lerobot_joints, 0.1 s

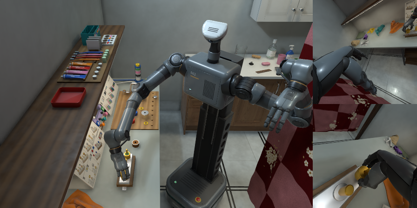R joints 52 31 -53 61 85 -53 -44, 670 -92 84, 0 0 -100, 38 93 0, 41, tips 16 19 124, 26 77 125, 6 77 125, -13 40 67. L joints -24 67 89 136 107 -114 23, 267 441 545, 0 0 -100, -100 0 0, 96, tips 17 13 122, 29 -106 123, 6 -107 125, -18 -107 121. Torso joints 776. Base. Camera 1125 593 1158, -58 -56 -60, -69 72 0
{"right_j1.pos": 52.1, "right_j2.pos": 30.7, "right_j3.pos": -52.7, "right_j4.pos": 61.2, "right_j5.pos": 84.9, "right_j6.pos": -52.7, "right_j7.pos": -44.1, "right_grip.pos": 43, "right_thumb_x.pos": 16.4, "right_thumb_y.pos": 19.1, "right_thumb_z.pos": 123.9, "right_index_x.pos": 26.3, "right_index_y.pos": 77.4, "right_index_z.pos": 124.8, "right_middle_x.pos": 5.6, "right_middle_y.pos": 76.7, "right_middle_z.pos": 124.7, "right_ring_x.pos": -13.1, "right_ring_y.pos": 40.1, "right_ring_z.pos": 66.8, "left_j1.pos": -24.4, "left_j2.pos": 67.2, "left_j3.pos": 88.6, "left_j4.pos": 135.6, "left_j5.pos": 106.9, "left_j6.pos": -113.9, "left_j7.pos": 23.3, "left_grip.pos": 100, "left_thumb_x.pos": 16.9, "left_thumb_y.pos": 12.7, "left_thumb_z.pos": 121.9, "left_index_x.pos": 29.1, "left_index_y.pos": -106.0, "left_index_z.pos": 123.5, "left_middle_x.pos": 5.6, "left_middle_y.pos": -106.9, "left_middle_z.pos": 124.6, "left_ring_x.pos": -18.0, "left_ring_y.pos": -107.0, "left_ring_z.pos": 121.0, "t1.pos": 776.4, "forward.pos": 0.0, "left.pos": 0.0, "turn_left.pos": 0.0}

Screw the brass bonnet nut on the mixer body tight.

{"right_j1.pos": 53.2, "right_j2.pos": 29.3, "right_j3.pos": -51.7, "right_j4.pos": 57.7, "right_j5.pos": 88.0, "right_j6.pos": -55.3, "right_j7.pos": -50.8, "right_grip.pos": 27, "right_thumb_x.pos": 17.4, "right_thumb_y.pos": 23.1, "right_thumb_z.pos": 122.9, "right_index_x.pos": 26.3, "right_index_y.pos": 74.4, "right_index_z.pos": 124.8, "right_middle_x.pos": 5.6, "right_middle_y.pos": 72.7, "right_middle_z.pos": 123.8, "right_ring_x.pos": -13.1, "right_ring_y.pos": 40.1, "right_ring_z.pos": 65.8, "left_j1.pos": -24.4, "left_j2.pos": 67.3, "left_j3.pos": 88.7, "left_j4.pos": 135.6, "left_j5.pos": 106.9, "left_j6.pos": -114.0, "left_j7.pos": 23.4, "left_grip.pos": 100, "left_thumb_x.pos": 16.9, "left_thumb_y.pos": 12.7, "left_thumb_z.pos": 121.9, "left_index_x.pos": 29.1, "left_index_y.pos": -106.0, "left_index_z.pos": 123.5, "left_middle_x.pos": 5.6, "left_middle_y.pos": -106.9, "left_middle_z.pos": 124.6, "left_ring_x.pos": -18.0, "left_ring_y.pos": -107.0, "left_ring_z.pos": 121.0, "t1.pos": 776.4, "forward.pos": 0.0, "left.pos": 0.0, "turn_left.pos": 0.0}
